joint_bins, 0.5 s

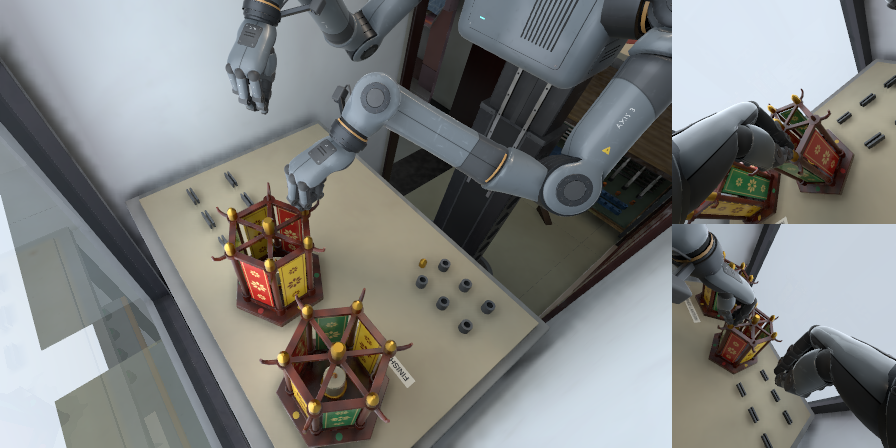R joints 24 27 -7 117 39 -95 1, 571 -199 338, 0 1 -100, 87 50 0, 0, tips 17 41 123, 24 53 125, 6 50 124, -13 41 61. L joints 34 14 -47 97 2 -82 54, 594 -22 245, 9 -1 -100, -99 7 -10, 0, tips 18 -43 123, 24 -54 125, 6 -49 123, -13 -41 61. Torso joints 800. Base. Camera 827 353 748, -39 -47 -79, -80 60 4

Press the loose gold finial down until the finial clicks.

131 128 128 124 129 129 127 0 128 128 128 128 128 128 128 128 128 128 128 128 129 128 129 128 129 128 128 1 128 128 128 128 128 128 128 128 128 128 129 129 128 128 128 128
